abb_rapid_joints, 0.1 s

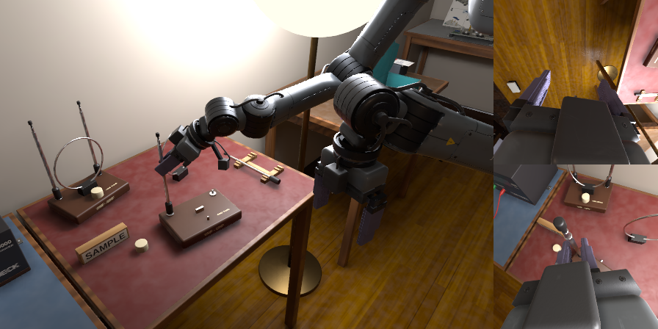R joints 14 17 -6 76 23 -52 25, 622 -468 194, 56 -46 -69, -63 -77 0, 22. L joints 24 -9 -41 89 22 -114 20, 462 -37 280, 0 0 -100, 0 -100 0, 94. Torso joints 772. Base. Camera 844 255 698, -45 -69 -56, -84 54 0
T_ROB_R: MoveAbsJ [14.2,17.4,-6.5,75.6,22.8,-52.3,24.6], vmax, fine, tool0;
T_ROB_R: g_MoveTo 21.7;
T_ROB_L: MoveAbsJ [23.6,-8.7,-40.6,88.7,22.5,-113.8,19.8], vmax, fine, tool0;
T_ROB_L: g_MoveTo 94.0;
Set_torso [771.9];
Set_base [0.0,0.0,0.0];

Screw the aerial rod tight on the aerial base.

T_ROB_R: MoveAbsJ [17.7,16.1,-0.6,76.5,15.9,-63.7,22.9], vmax, fine, tool0;
T_ROB_L: MoveAbsJ [23.7,-8.8,-40.6,88.7,22.5,-113.9,19.8], vmax, fine, tool0;
Set_base [-0.2,0.0,0.0];
